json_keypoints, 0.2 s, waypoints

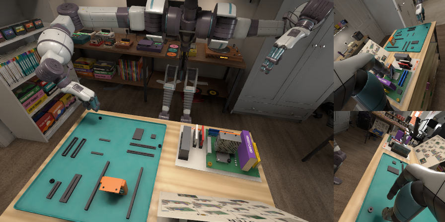R 537 -441 113, -9 3 -100, 16 99 1, 11, tips 21 36 154, 23 80 155, 8 54 93. L 331 429 385, 0 0 -100, -77 64 0, 119, tips 21 12 152, 34 -127 155, 9 -129 155. Base. Camera 1107 16 694, -74 -7 -67, -15 99 7
{"right": {"points": [548.2, -444.9, 232.5, 534.5, -456.7, 112.9, 539.5, -426.0, 113.3], "thumb": [21.2, 35.7, 153.5], "index": [23.4, 80.2, 154.8], "middle": [8.4, 54.3, 93.0]}, "left": {"points": [330.1, 429.2, 505.2, 277.2, 473.4, 384.8, 383.8, 384.1, 385.5], "thumb": [21.0, 12.1, 152.4], "index": [33.8, -126.7, 154.7], "middle": [8.6, -128.5, 154.6]}, "base": [0.0, 0.0, 0.000]}

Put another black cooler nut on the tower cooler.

{"right": {"points": [546.8, -446.0, 198.6, 533.5, -458.6, 79.0, 538.5, -427.7, 79.2], "thumb": [21.2, 35.4, 153.6], "index": [23.3, 80.3, 154.8], "middle": [8.4, 54.3, 93.6]}, "left": {"points": [330.3, 429.6, 505.0, 277.5, 473.7, 384.6, 383.9, 384.3, 385.3], "thumb": [22.0, 12.5, 152.8], "index": [33.9, -128.3, 154.8], "middle": [8.6, -129.1, 154.6]}}
